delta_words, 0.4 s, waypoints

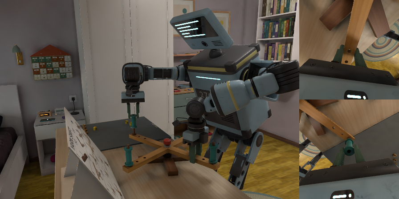R -89 316 1062, -1 100 2, -99 -1 -10, 29. L 169 423 810, 0 100 0, 70 0 72, 32. Base. Camera 482, -1 22 98, 100 3 0

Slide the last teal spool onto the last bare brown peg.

R right 1 down 28 close 9 L up 1 tipaway 0 close 9 B500500500
